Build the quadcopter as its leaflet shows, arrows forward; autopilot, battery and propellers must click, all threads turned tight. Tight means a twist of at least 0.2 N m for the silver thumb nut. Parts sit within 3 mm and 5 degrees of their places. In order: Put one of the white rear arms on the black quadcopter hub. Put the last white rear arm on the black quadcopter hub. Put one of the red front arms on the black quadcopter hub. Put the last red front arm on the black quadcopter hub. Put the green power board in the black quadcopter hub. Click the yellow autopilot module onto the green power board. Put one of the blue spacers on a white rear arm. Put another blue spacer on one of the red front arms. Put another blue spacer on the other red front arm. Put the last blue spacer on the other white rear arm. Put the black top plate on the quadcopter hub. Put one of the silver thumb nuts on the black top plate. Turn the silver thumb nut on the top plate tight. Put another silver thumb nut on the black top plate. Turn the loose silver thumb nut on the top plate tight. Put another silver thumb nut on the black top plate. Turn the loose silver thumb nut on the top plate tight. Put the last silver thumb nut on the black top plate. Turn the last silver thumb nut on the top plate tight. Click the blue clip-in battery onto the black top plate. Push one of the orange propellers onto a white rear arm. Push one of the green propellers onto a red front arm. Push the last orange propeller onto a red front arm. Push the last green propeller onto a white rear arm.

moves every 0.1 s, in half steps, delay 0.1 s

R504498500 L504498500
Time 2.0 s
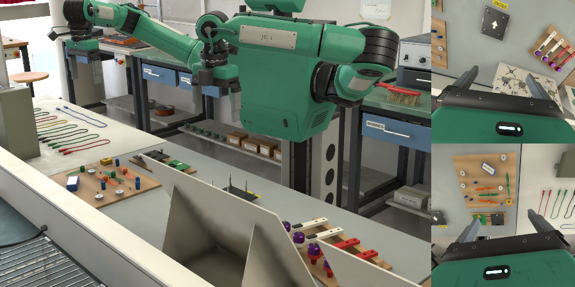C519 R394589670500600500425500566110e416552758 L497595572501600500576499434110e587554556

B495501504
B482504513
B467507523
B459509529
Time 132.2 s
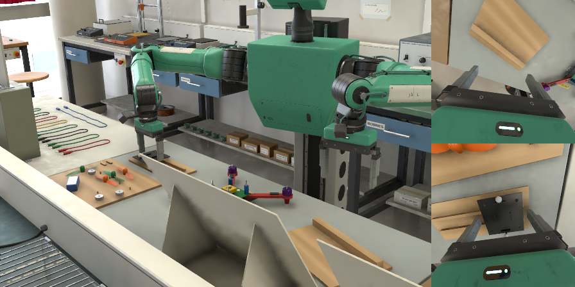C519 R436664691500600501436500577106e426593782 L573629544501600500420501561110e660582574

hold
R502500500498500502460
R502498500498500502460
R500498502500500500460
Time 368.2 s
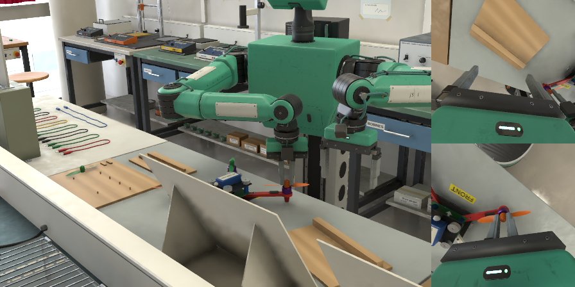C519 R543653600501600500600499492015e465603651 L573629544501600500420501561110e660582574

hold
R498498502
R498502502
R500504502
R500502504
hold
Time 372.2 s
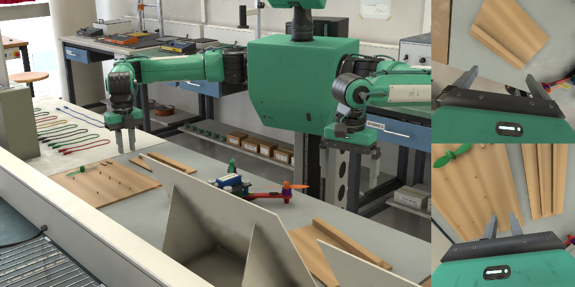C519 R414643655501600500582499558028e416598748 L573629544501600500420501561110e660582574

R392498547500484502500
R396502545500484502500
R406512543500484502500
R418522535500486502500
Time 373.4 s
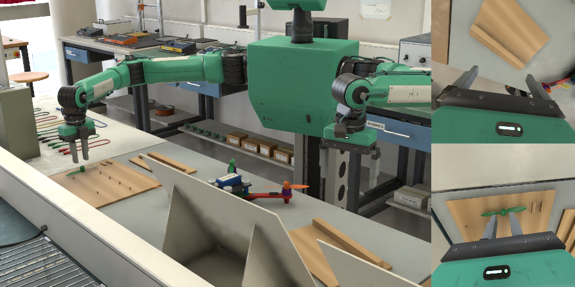C519 R381656670500600500570500571028e417601755 L573629544501600500420501561110e660583574

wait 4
R504498500
hold
hold
hold
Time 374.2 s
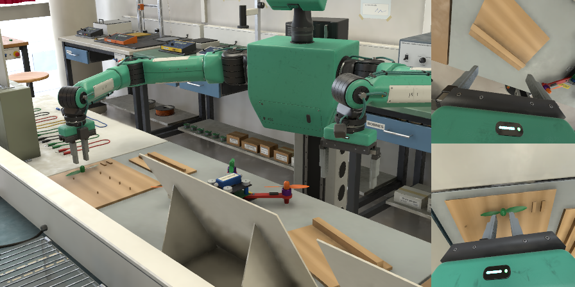C519 R381656669500600500570500571028e417601755 L573629544501600500420501561110e660583574

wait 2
R504506502
R504516502
R502524500
R502526500
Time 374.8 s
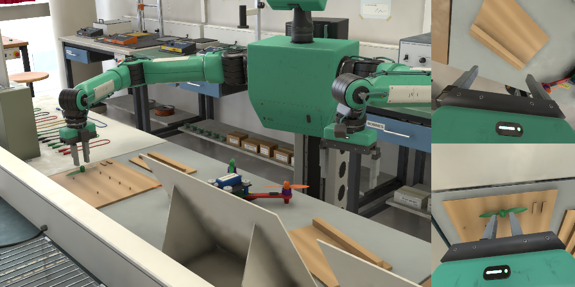C519 R381660669500600500570499571028e417602755 L573629544501600500420501561110e660583574

R502520500
R502512502
hold
R500498502500500502472
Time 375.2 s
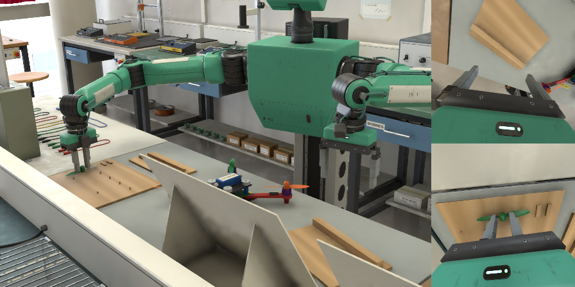C519 R381663669500600500570499571028e417603755 L573629544501600500420501561110e660583574

hold
hold
hold
hold
R502494502
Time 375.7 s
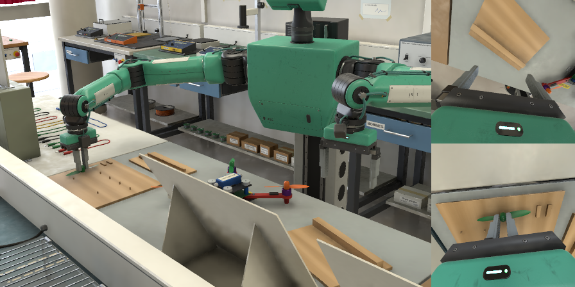C519 R381663669500600501570500571015e417603755 L573629544501600500420501561110e660583574

R502486500
R504470498
R510456494500498500500e498482492
R522440486500496500500
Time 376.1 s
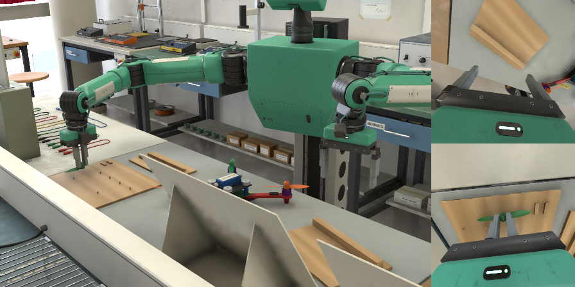C519 R382658669500600500570500571015e417601755 L573629544501600500420501561110e660583574

R536430472500494500500
R554432454500492498500
R569440439500488498500
R583456427500486500500
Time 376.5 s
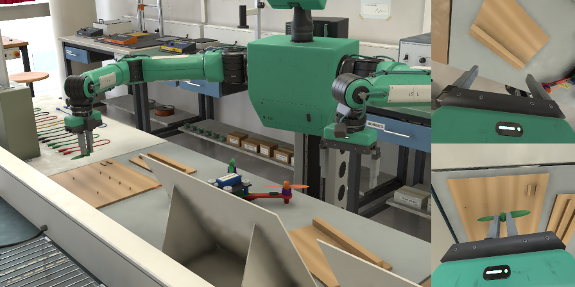C519 R393644659500600500565500576015e416598748 L573629544501600500420501561110e660582574

R591474421500484500500
R595486419500484500500
R595494419500484500500
R595498417500484500500e505500412
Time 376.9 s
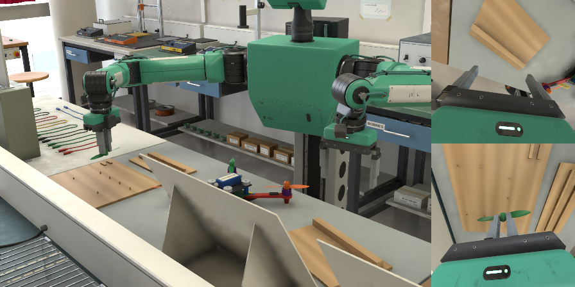C519 R413640641500600501556500583015e415598733 L573629544501600500420501561110e660582574

R593498417498484498500e509496408
R593498419498484498500
R595500421500484500500
R595498419500484500500
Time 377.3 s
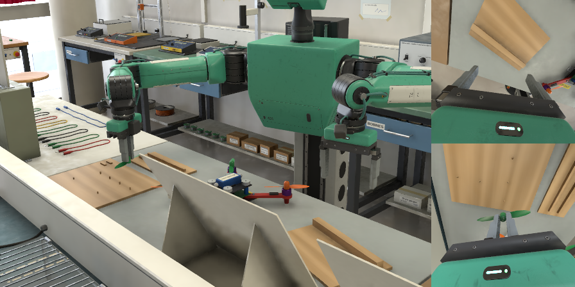C519 R433640622500600501545499589015e418598713 L573629544501600500420501561110e660582574

R593498419498484500500
R593498419498484500500
R593498419498484500500
R593498419498484500500
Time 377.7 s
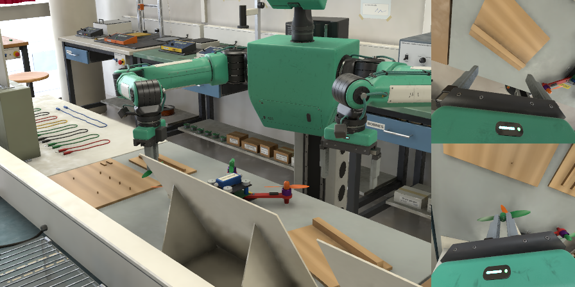C519 R453640603500600501534499594015e426598691 L573629544501600500420501561110e660582574

R591498419498484500500
R591498419500484500500
R593498421500484500500
R593498421498486500500
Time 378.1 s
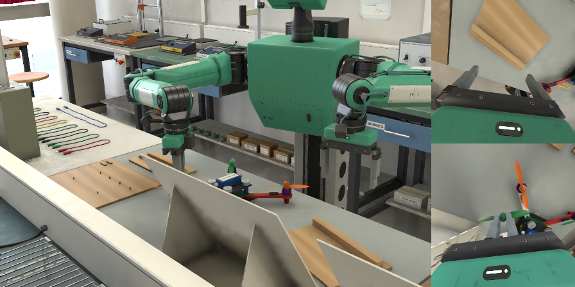C519 R474640585500600501522499598015e440597670 L573629544501600500420501561110e660582574

R591500421498486500500
R583502427498486500500
R575504435498486500500
R558514451498488500500
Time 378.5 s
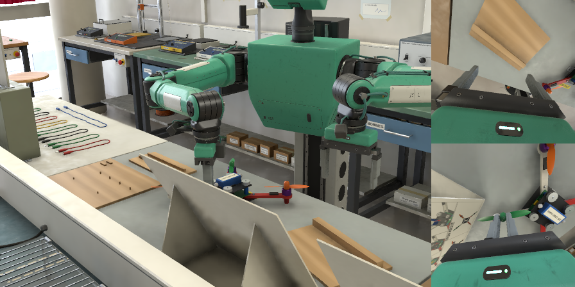C519 R494641566500600501510499599015e459595654 L573629544501600500420501561110e660582574

R540528466498492500500
R522536482
R510536494
R502526500
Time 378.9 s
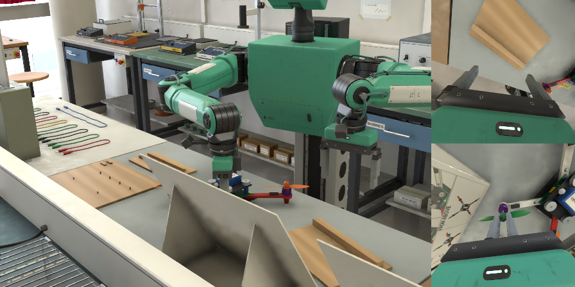C519 R499649562500600501508499600015e466599649 L573629544501600500420501561110e660582574

R500512502
hold
hold
hold
hold
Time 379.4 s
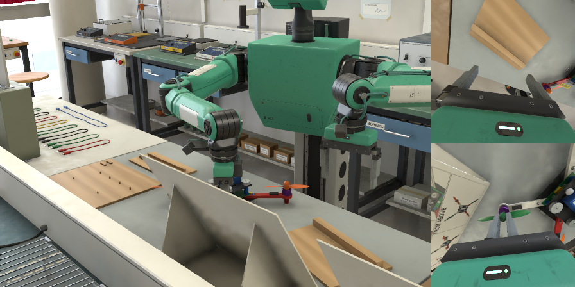C519 R499650562500600501508499600015e466599649 L573629544501600500420501561110e660582574

R498498504
R496498506
hold
hold
hold
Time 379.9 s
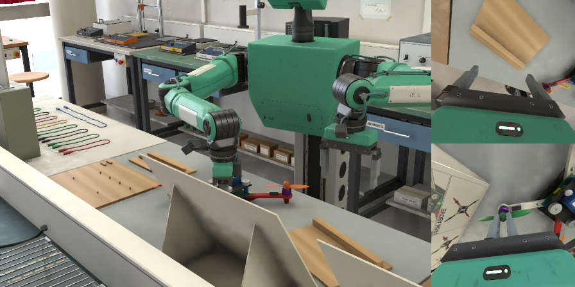C519 R498650562500600501508499600015e466600650 L573629544501600500420501561110e660582574

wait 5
R500502504
R500504504500498500500
R500508504
R500510504
R500510504
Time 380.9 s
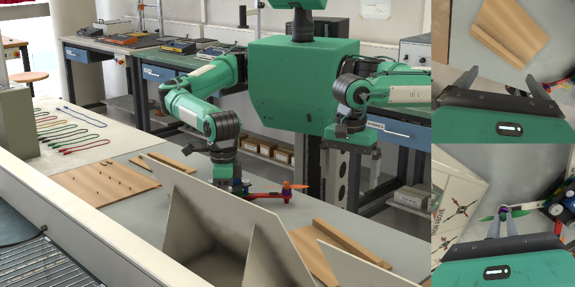C519 R498652563500600501507499600015e466601650 L573629544501600500420501561110e660582574

R500508502
R500506502
hold
hold
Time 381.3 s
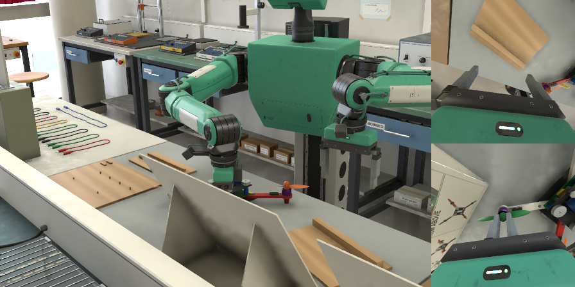C519 R499654563500600501507499600015e466601650 L573629544501600500420501561110e660582574

R500506504
R500510504
R500516504
R500522504
R500524504
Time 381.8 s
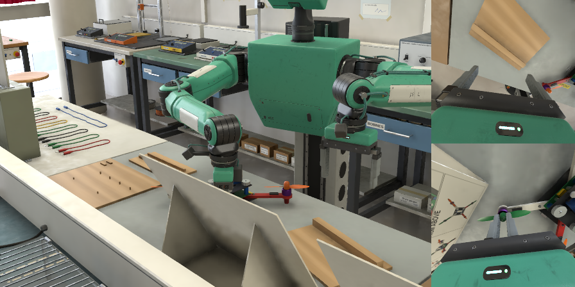C519 R499654563500600500507500600015e466601650 L573629544501600500420501561110e660582574

R500524504
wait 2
R500518504
R500510504
R500502504
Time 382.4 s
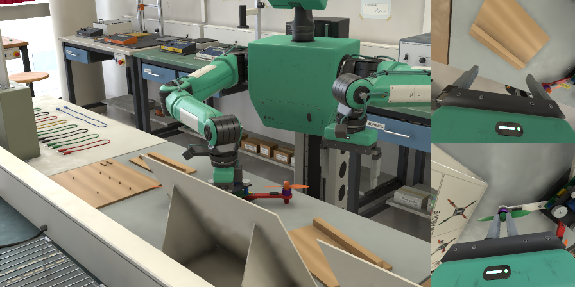C519 R499654563500600500507500600015e466601650 L573629544501600500420501561110e660582574

R500496504
R500490504
R500488504
R500488504
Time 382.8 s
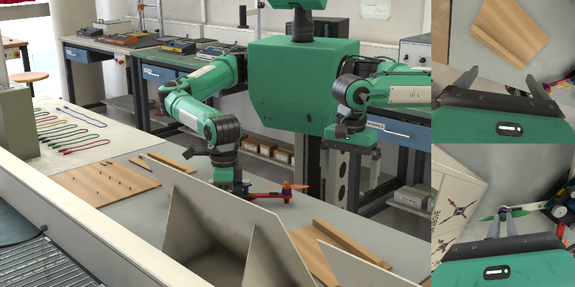C519 R499653563500600500507500600015e466601650 L573629544501600500420501561110e660582574

hold
hold
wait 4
R498500502
R498504504
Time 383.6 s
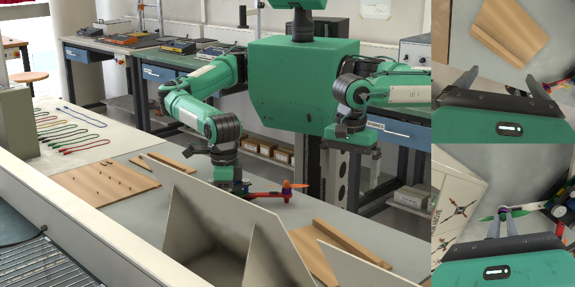C519 R499653563500600500507500600015e466601650 L573629544501600500420501561110e660582574

R500504504
R500502504
R500500502498500500500
R500500502498500500510
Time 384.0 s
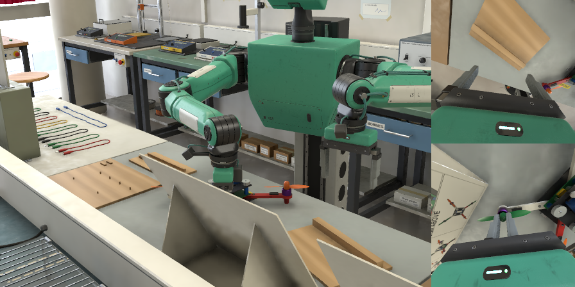C519 R499654563500600501507499600015e466601650 L573629544501600500420501561110e660582574

hold
R500500504
hold
hold
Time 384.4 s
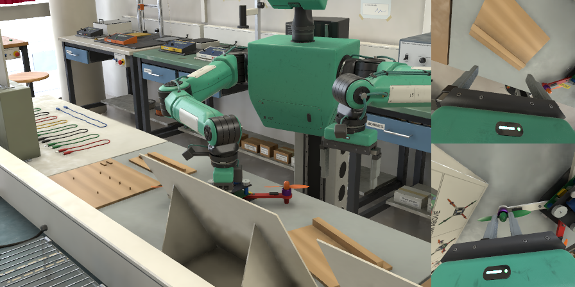C519 R499654563500600500507500600025e466601650 L573629544501600500420501561110e660582574

R498496504
R498490504
R498476506
R498460510
R492446524
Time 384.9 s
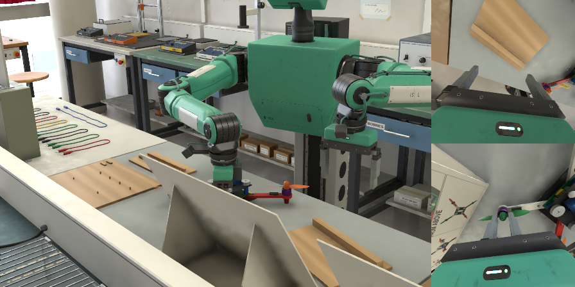C519 R498651563500600500507500600025e465599650 L573629544501600500420501561110e660582574

R484436540500500500540
R475430560500500500540
R467432578500500500540
R461440594502500498540
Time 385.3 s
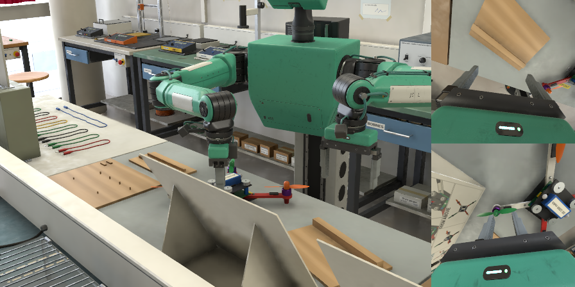C519 R493635575500600499507501600069e453593659 L573629544501600500420501561110e660582574

R457450604502500498540
R455468610502502500520
R455482610
R455492610e433496589
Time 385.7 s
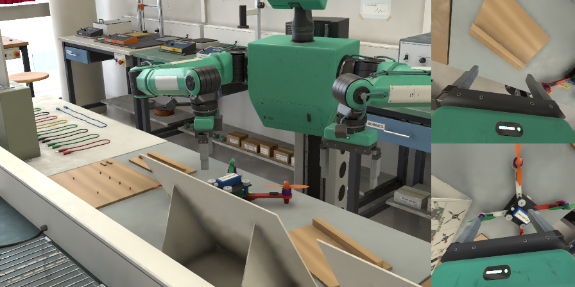C519 R485628595500600499508501600109e436591676 L573629544501600500420501561110e660582574

R455498612e437480597
R455500612e445486596
R455500610e451502598
R455500610e455508604
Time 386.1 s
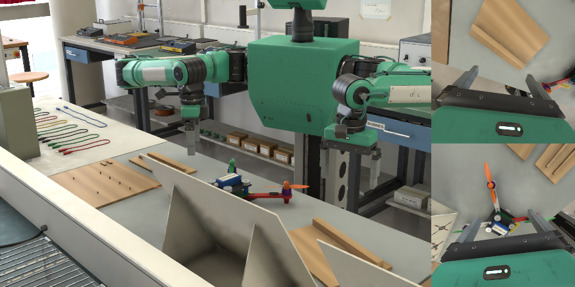C519 R474627621499600499508501600109e423588698 L573629544501600500420501561110e660582574

R455500608e463508604
R461500598e471508598
R467500584e481506584
R475498564
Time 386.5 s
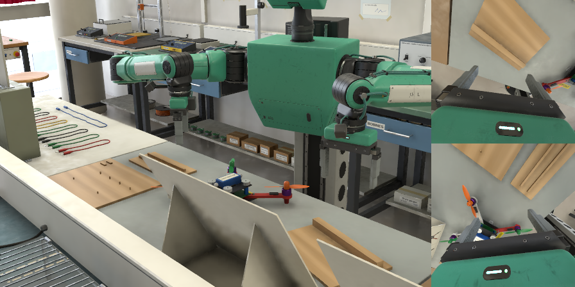C519 R467628641499600499508501600109e417590720 L573629544501600500420501561110e660582574

R482498546
R490500526
R494500512
hold
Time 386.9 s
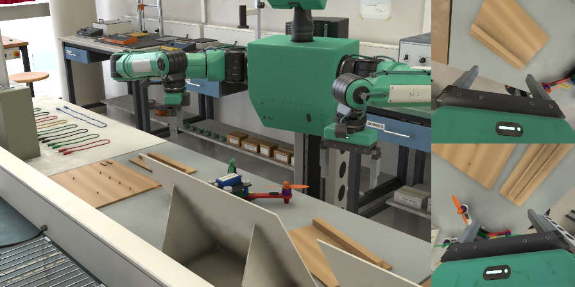C519 R463628649500600500508500600109e416590727 L573629544501600500420501561110e660582574

R500498504
hold
hold
hold
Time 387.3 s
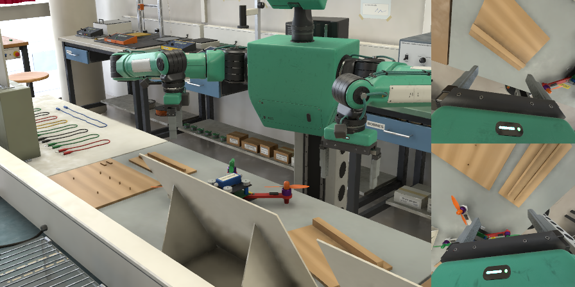C519 R463627649500600500508500600109e416590727 L573629544501600500420501561110e660582574

hold
R502500500
hold
hold
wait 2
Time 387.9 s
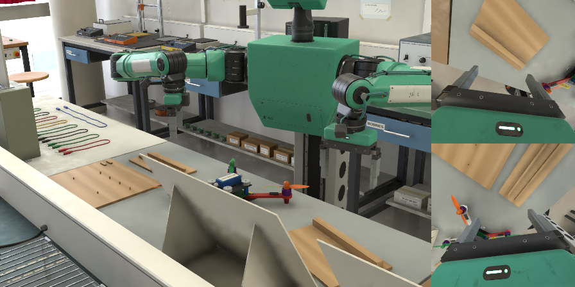C519 R463628649500600500508500600109e416590727 L573629544501600500420501561110e660582574

hold
hold
hold
hold
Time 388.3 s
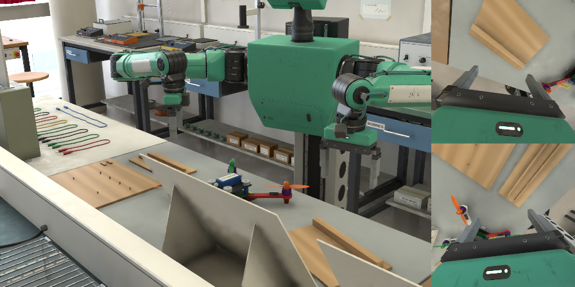C519 R463628649500600500508500600109e416590727 L573629544501600500420501561110e660582574

hold
hold
hold
hold
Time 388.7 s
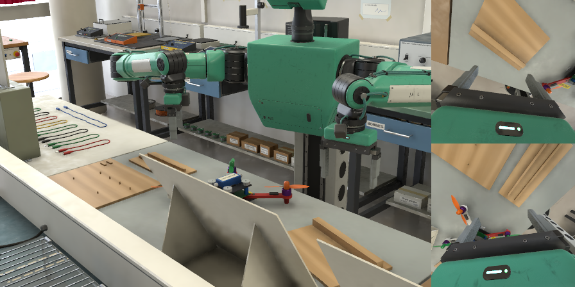C519 R463628649500600500508500600109e416590727 L573629544501600500420501561110e660582574

done
